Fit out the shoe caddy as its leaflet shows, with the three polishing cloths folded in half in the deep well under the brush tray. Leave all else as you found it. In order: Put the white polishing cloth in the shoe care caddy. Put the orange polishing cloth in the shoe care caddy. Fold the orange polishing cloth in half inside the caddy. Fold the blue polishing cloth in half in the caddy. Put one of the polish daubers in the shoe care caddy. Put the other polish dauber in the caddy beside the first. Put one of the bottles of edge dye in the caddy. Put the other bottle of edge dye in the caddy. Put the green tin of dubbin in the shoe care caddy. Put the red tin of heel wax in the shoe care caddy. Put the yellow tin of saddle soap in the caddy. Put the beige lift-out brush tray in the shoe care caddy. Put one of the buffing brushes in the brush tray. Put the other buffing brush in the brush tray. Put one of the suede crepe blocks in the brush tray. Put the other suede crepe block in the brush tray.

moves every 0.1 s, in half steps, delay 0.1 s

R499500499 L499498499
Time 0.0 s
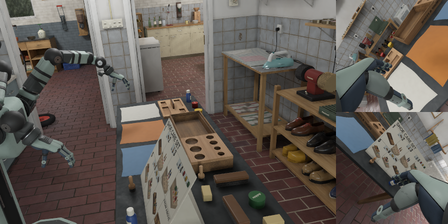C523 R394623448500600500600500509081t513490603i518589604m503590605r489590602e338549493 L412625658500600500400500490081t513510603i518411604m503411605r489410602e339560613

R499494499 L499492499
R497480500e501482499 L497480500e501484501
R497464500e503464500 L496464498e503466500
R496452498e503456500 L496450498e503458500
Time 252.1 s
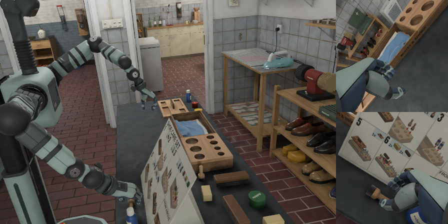C523 R450668451496594534599500510034t513516604i518563605m503563605r490563602e386567420 L460636594479598497403479484036t513485605i518437605m504436605r489436602e395550625

R497498500
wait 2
R497500500
R497502500
R497506500
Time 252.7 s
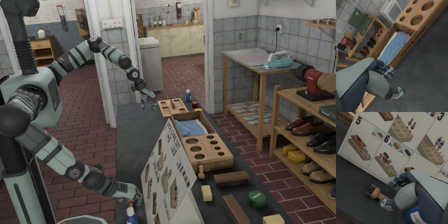C523 R450668451496594534599500510034t513516604i518563605m503563605r490563602e386568420 L460636594479598497403479484036t513485605i518437605m504436605r489436602e395550625

R497510497
R499514496
R499516496500498500500
R499516496
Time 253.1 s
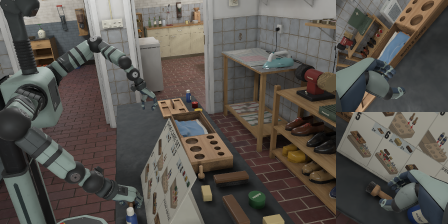C523 R450671450496594534599500511034t513516604i518563605m503563605r490563602e385571419 L460636594479598497403479484036t513485605i518437605m504436605r489436602e395550625

R497516494
R496514496
R497510497
R497506497
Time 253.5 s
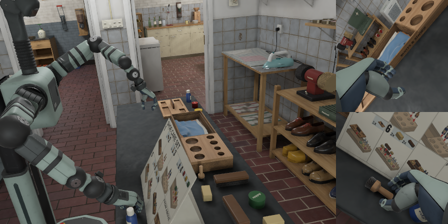C523 R450675449496594534599501511034t513516604i518563605m503563605r490563602e384576418 L460636594479598497403479484036t513485605i518437605m504436605r489436602e395550625

R499502499
R497500500
R496498501
hold
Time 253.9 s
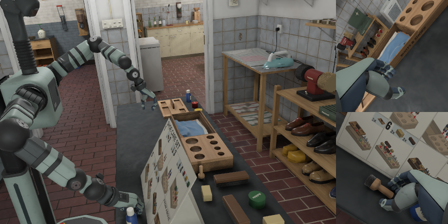C523 R450677448496594534599500511034t513516604i518563605m503563605r490563602e383578417 L460636594479598497403479484036t513485605i518437605m504436605r489436602e395550625

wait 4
R497496503
hold
hold
R496496501
hold
Rt500503500i500497500m500497500r500496500
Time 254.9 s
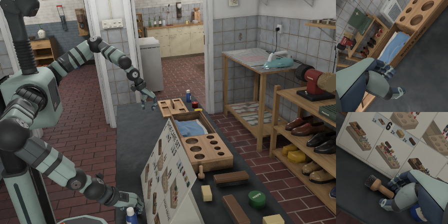C523 R450676448496594534599500511034t513516604i518563605m503563605r490563602e384578417 L460636594479598497403479484036t513485605i518437605m504436605r489436602e395550625

Rt500505500i500495500m500495500r500494500
Rm500495500
Rt500504500i500495500m500495500r500494500
Rt500504500i500495500m500495500r500494500
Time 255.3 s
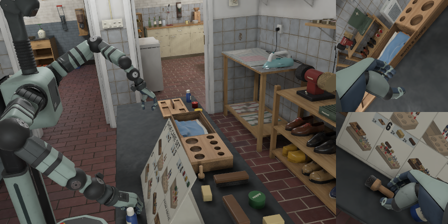C523 R450676448496594534599500511028t513519604i518560605m503559605r490559602e384577417 L460636594479598497403479484036t513485605i518437605m504436605r489436602e395550625

Ri500495500m500495500r500494500
Rt500504500i500495500m500495500r500494500
Rt500504500i500495500m500495500r500494500
Rt500504500i500495500m500495500r500494500
